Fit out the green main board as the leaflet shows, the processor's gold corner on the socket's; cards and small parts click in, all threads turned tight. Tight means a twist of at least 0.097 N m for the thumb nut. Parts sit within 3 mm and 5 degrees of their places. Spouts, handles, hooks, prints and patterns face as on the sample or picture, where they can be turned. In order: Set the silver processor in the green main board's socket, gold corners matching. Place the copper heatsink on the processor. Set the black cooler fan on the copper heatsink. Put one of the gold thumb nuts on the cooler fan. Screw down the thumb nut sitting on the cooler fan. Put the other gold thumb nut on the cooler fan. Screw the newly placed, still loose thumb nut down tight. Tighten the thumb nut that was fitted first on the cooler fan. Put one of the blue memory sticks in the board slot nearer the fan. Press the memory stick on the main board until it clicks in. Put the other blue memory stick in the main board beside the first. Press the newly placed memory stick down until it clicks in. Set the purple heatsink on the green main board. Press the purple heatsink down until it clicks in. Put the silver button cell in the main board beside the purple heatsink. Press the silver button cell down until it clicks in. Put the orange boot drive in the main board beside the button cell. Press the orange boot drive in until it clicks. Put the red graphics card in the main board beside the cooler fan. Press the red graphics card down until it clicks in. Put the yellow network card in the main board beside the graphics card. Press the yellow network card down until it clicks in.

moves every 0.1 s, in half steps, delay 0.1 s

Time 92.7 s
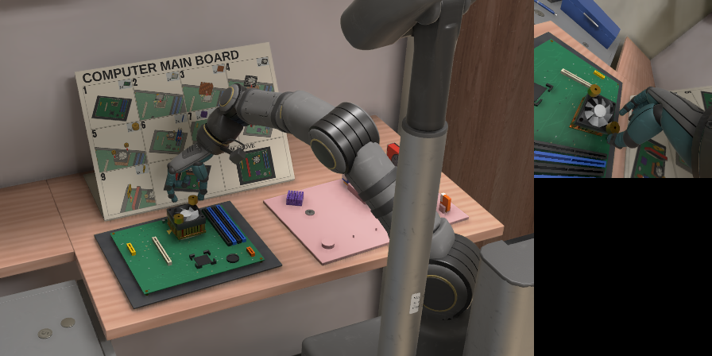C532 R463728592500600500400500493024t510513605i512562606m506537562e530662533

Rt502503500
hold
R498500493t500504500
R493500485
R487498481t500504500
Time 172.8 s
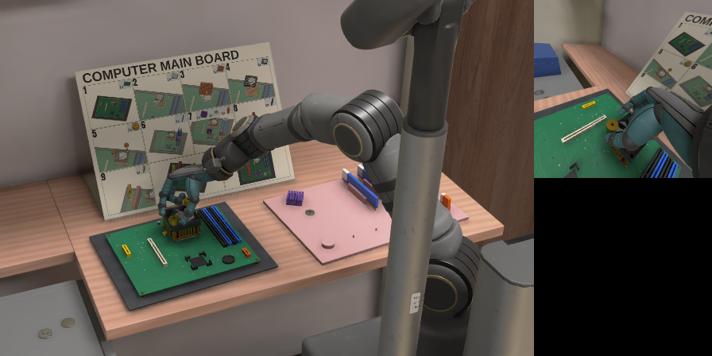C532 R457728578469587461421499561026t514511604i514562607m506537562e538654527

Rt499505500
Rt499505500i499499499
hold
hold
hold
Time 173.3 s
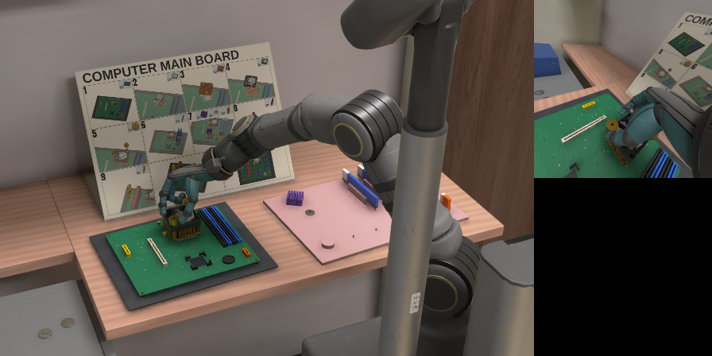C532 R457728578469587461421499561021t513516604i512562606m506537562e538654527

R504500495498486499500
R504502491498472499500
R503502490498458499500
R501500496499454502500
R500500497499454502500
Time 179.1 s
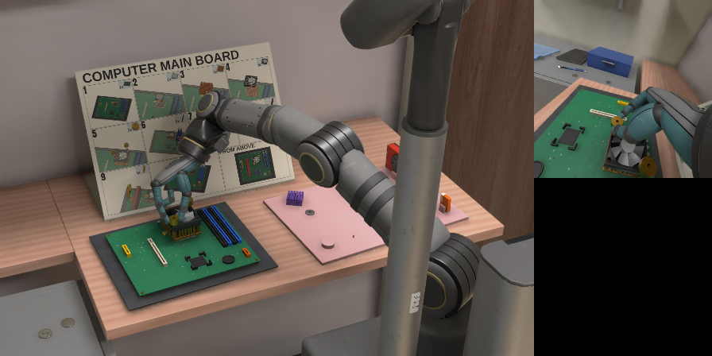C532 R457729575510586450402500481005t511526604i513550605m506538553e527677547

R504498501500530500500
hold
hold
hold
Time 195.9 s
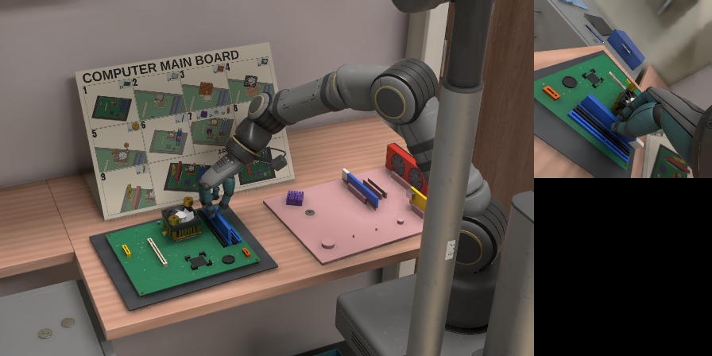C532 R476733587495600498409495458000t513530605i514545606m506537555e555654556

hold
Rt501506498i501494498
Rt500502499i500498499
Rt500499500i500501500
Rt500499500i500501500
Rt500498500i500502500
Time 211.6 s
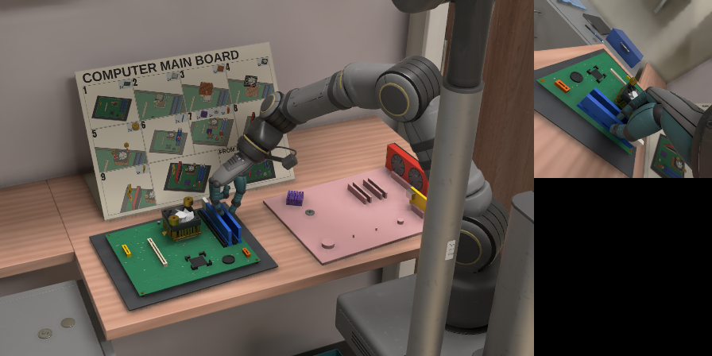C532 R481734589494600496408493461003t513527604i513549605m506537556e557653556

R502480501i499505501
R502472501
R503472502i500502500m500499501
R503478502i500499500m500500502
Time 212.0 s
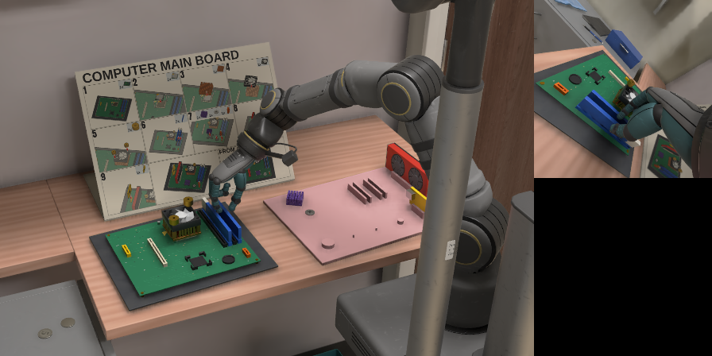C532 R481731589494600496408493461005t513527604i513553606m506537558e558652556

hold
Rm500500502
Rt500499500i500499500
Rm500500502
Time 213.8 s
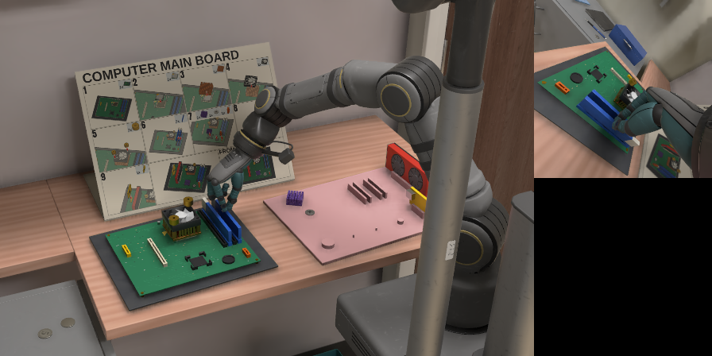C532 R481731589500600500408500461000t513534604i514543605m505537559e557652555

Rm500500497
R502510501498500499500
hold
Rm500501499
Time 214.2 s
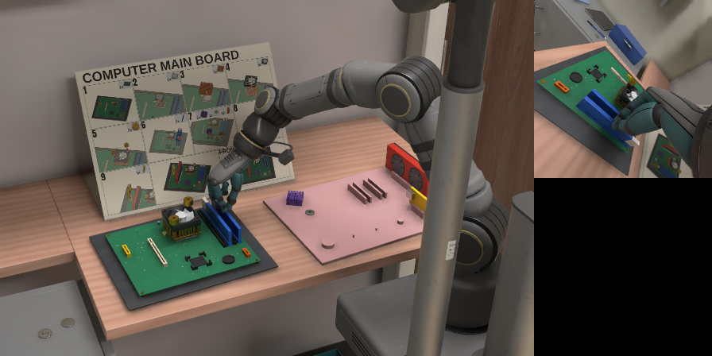C532 R481732589499600500408499461000t513534605i515542605m506537555e557652555

hold
R503508500
hold
R503504500
R503498500
R503492500
R502484501
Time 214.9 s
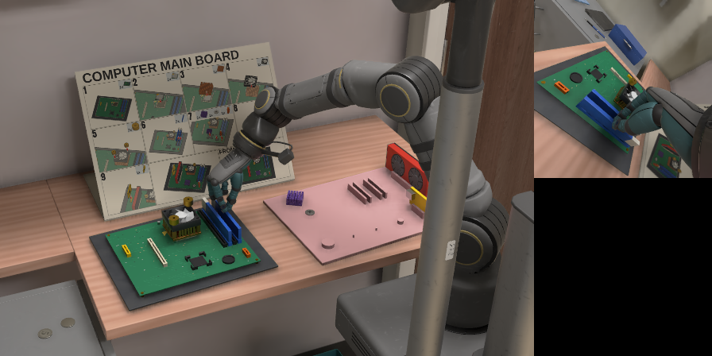C532 R481732589500600500408500461000t513534605i515542605m506538554e557652555

R502480501
R502482501i500493497
R502490501
hold
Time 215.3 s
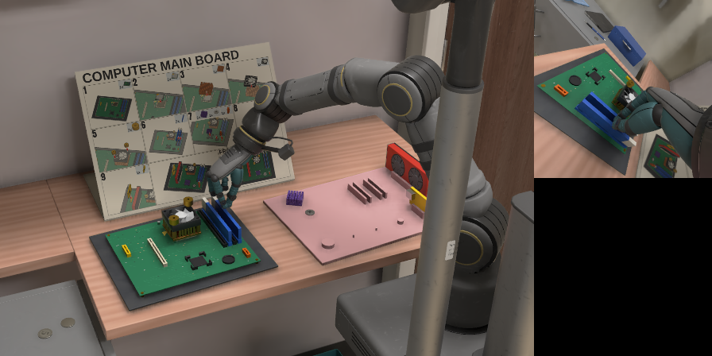C532 R481729589500600500408500461000t513534605i515542605m506538554e558652555

hold
R502488501i501493498
R505478504500502500500t501500499i500501500m500499502
R523470517500508500500t500487500i499514501m500499504
R544472532500516500500t500478500i498524501m500500505
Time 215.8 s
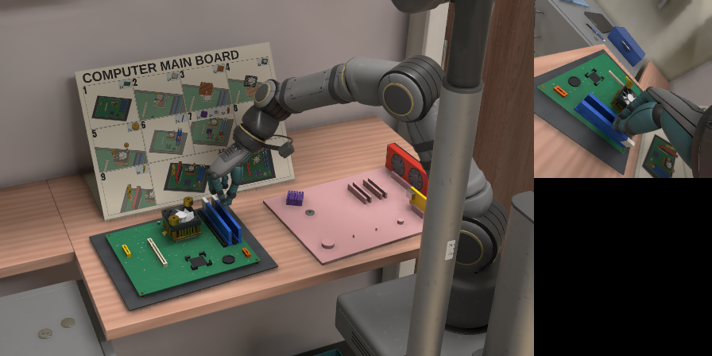C532 R481728589500600500408500461000t513534605i514543606m506538555e558651554

R568486550500528500500t500479500i499522499m500500505
R582500560500536500500m500500502
R589512565500544500500m500500503
R592518567500546500500
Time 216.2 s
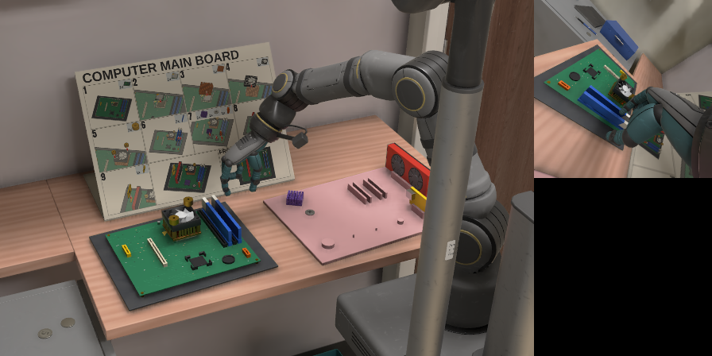C532 R490725596500600500404500473025t513513605i513565606m506537560e564649553

R592520567500546500500
R593522566501546498500
R588526562501542498500
R579530555500536500500
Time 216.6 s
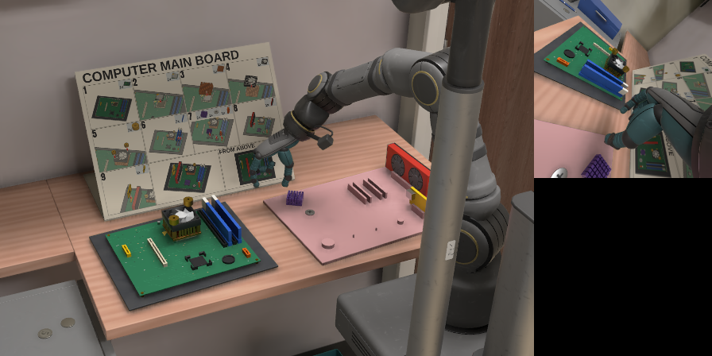C532 R505728606500600500400500499028t513511605i513567605m506537562e570646552

R556532541500524500500e498502506
R534530525500514500500
R515522511
hold
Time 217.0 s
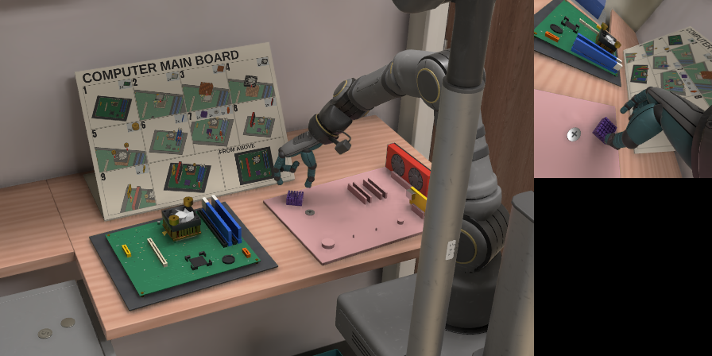C532 R515733614499600500401499515028t513511605i513567605m506537562e572646553

hold
hold
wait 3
R497500500
hold
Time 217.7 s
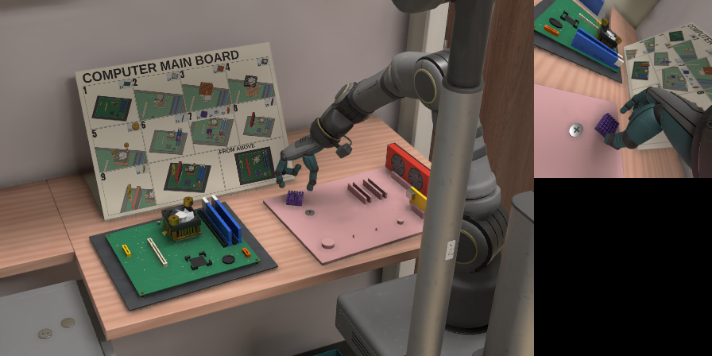C532 R516734614500600500401500516028t513511605i513567605m506537562e571647553

hold
hold
hold
R502504501
R502512501
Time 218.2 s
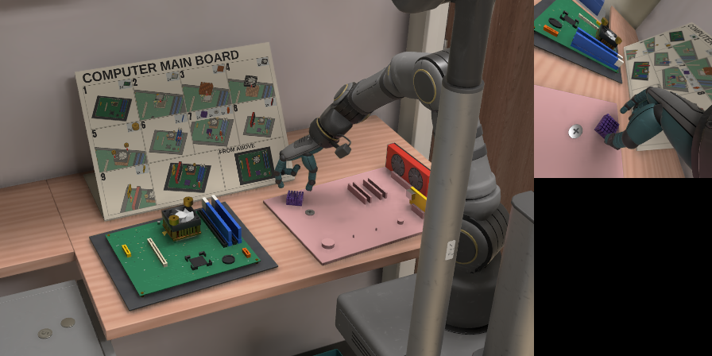C532 R515734614500600500401500516028t513511605i513567605m506537562e571647553

R502524501
R502532501
R502532501
R502526501
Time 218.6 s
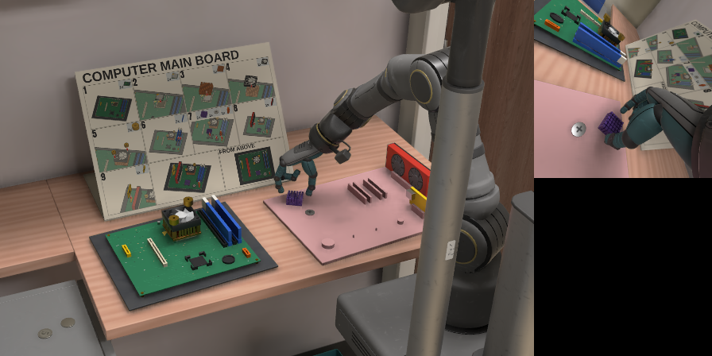C532 R515738614500600500401500516028t513511605i513567605m506537562e570647554

R502516501
hold
hold
hold
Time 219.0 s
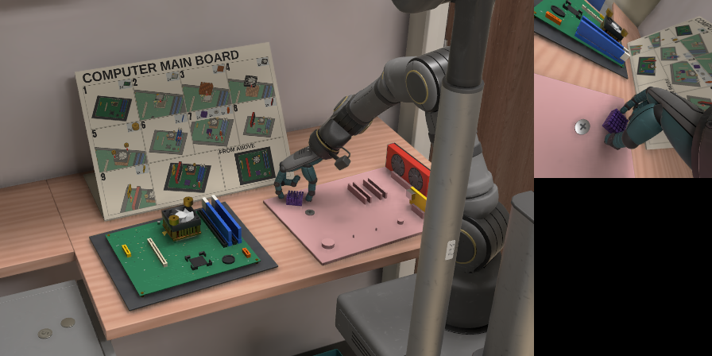C532 R516741614500600500401500516028t513511605i513567605m506537562e568648556

Rt500504500i500498500
Rt500506500i500495500
hold
Rt500505500i500495500
Rt500504500i500496500
Rt500504500i500496500
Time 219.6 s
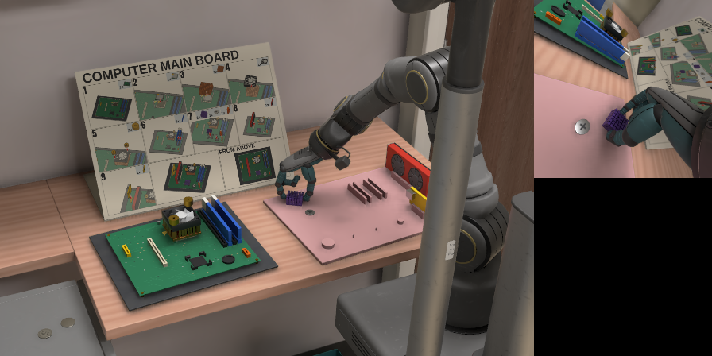C532 R516741614500600500401500516020t513516605i513562605m506537562e568648556

Rt500500499i500501500
Rt500506499i500495499m500500499
Rt501512497i501488497m500500497
Rt501516496i502484496
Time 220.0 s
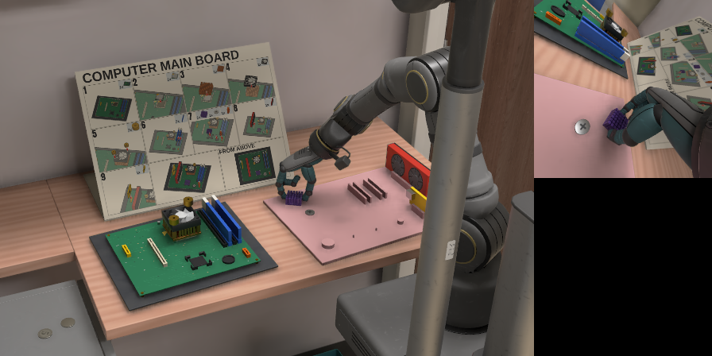C532 R516741614500600500401500516018t513518604i513561605m506537562e568648556

Rm500500497
Ri502484496m500500497
hold
Rm500500497
hold
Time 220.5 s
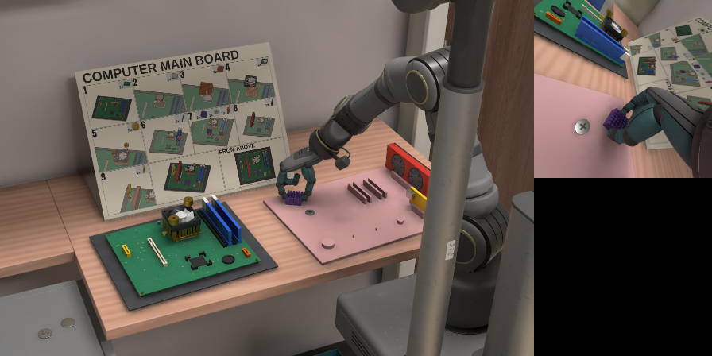C532 R516741614500600500401500516016t513520604i513559605m506537558e568648556

hold
R500486500t501515496m500500498
R497472498
R484450481500494500500
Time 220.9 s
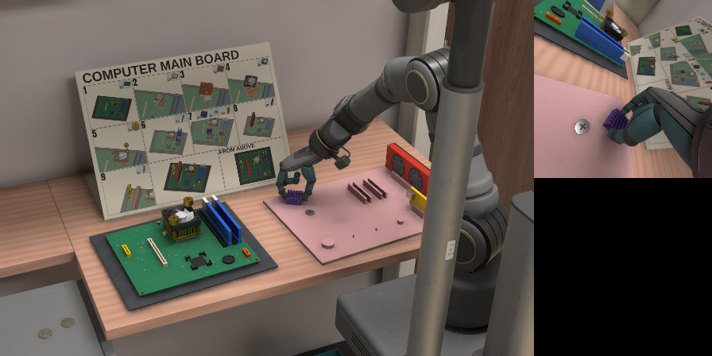C532 R515740614500600500401500516016t513520604i513559605m506537555e568648556

R467438461500488500500m500501498
R442444433500478500500
R425458410498470499500
R412472396498464499500
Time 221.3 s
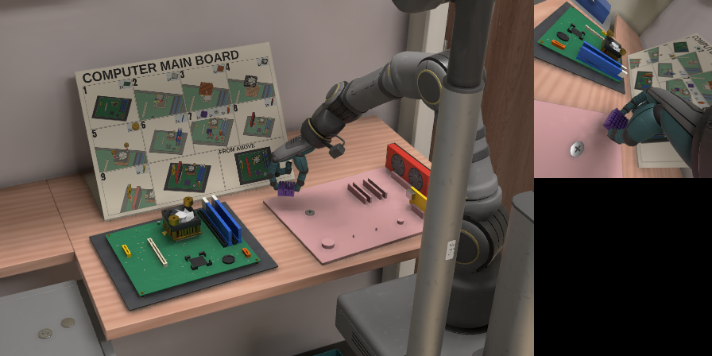C532 R510731607500600500400500509016t513520604i513559605m506538553e572646551

R409480391498464499500
R409482391500464500500
R409484391499464502500
R406484391499462502500
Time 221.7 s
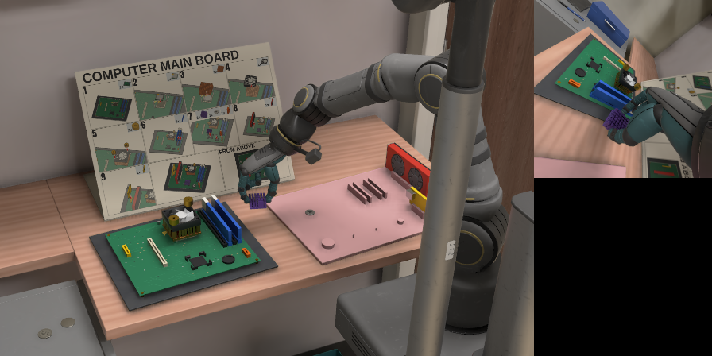C532 R495728590501600500401501488016t513520604i513559605m506538553e571645548

R407486390499462502500
R406488391499462502500
R412494393499464502500
R423520409500470500500
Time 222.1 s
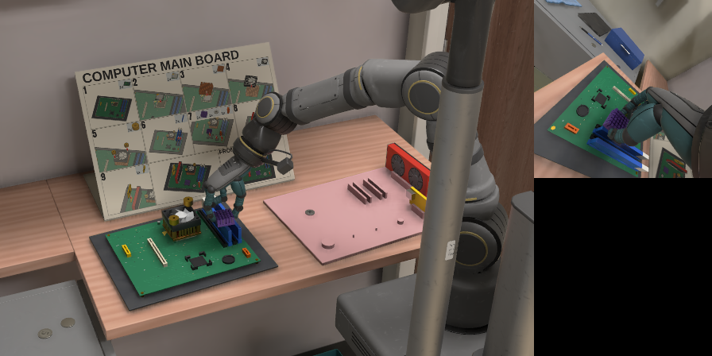C532 R479726571500600500405500468016t513520604i513559605m506538553e566647547

R440546429500478500500e444524496
R464558458499486502500
R483550480
R498530496499498502500
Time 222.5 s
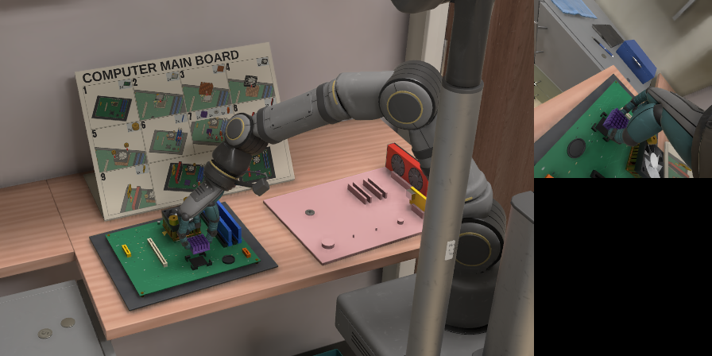C532 R470733560501600500410500456016t513520604i513559605m506538553e557650546

R502514501
hold
hold
hold
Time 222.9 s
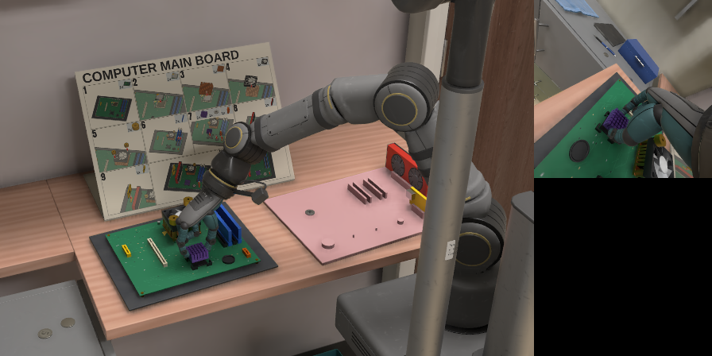C532 R469736559500600500411500455016t513520604i513559605m506538553e555652547

hold
hold
R503498502
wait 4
R503500502
R503502502500500503500
R505506504
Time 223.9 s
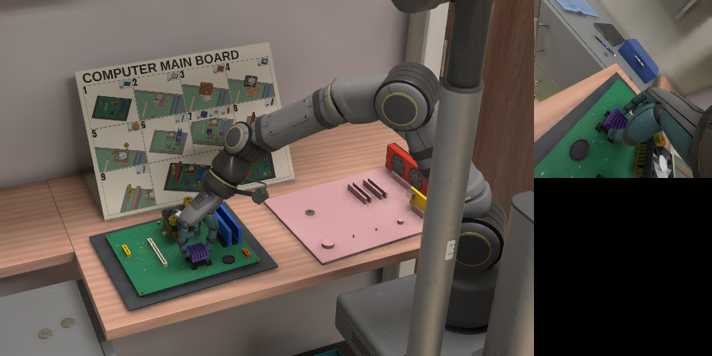C532 R470735560500600500410500455016t513520604i513559605m506538553e555651547

R505506504
R504508501
R503508500
R502508501
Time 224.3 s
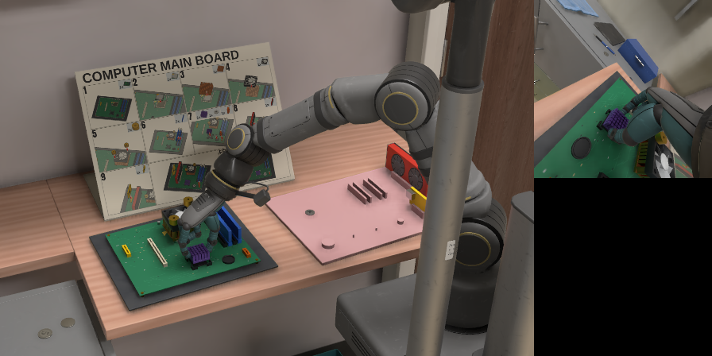C532 R470737560499600500410499456016t513520604i513559605m506538553e555651547

R502508501
R502508501499500502500
R502508501
hold
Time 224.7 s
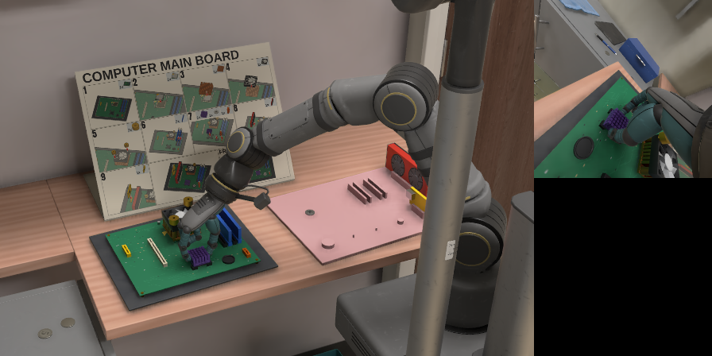C532 R470738560499600500411499455016t513520604i513559605m506538553e555652547

hold
hold
Rt500511498i502488497
Rt500504499i501496499
Rt500499500i500501500
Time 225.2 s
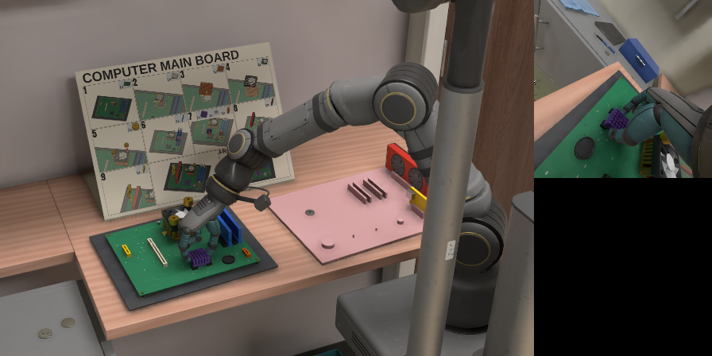C532 R470739560498600499410498455016t513520604i513559605m506538553e554652548

Rt500499500i500501500
Rt500498500i499502500
Rt500498500i500502500
Rt500494500i500505500m500499501
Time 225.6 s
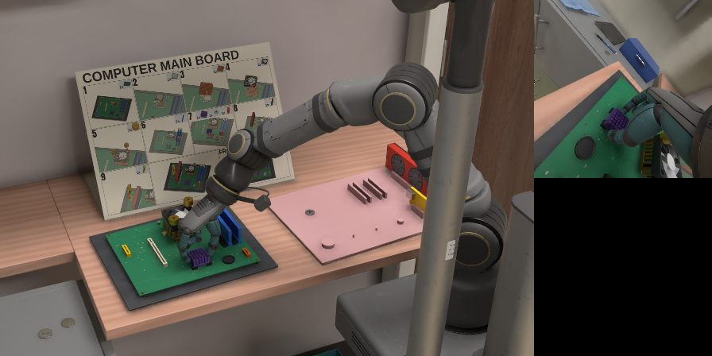C532 R470739560499600499410498455020t512517604i512562605m506538553e554652548

Rm500499505
hold
Rm500500505
R502496501m500500505
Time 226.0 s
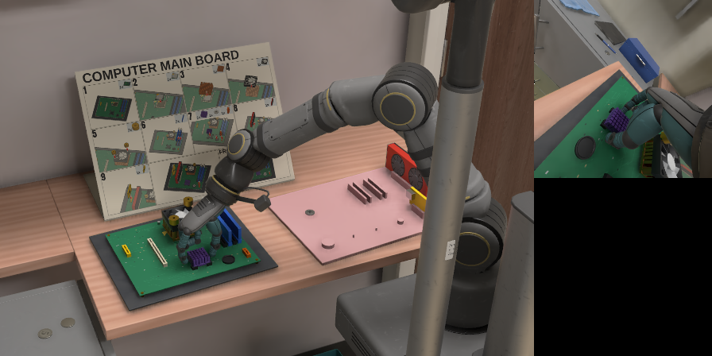C532 R470739560499600499410498455027t512512604i513566605m506537557e554652548

R502488501
R502478501m500500503
R502472501
R502470501
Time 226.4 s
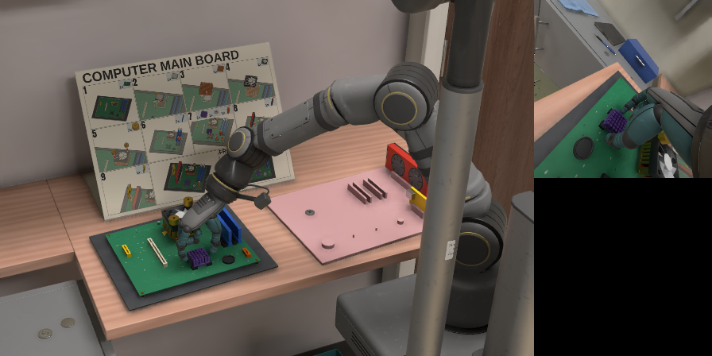C532 R470737560498600500411498455027t512512604i513566605m506537562e555652548

R502478501
hold
hold
hold
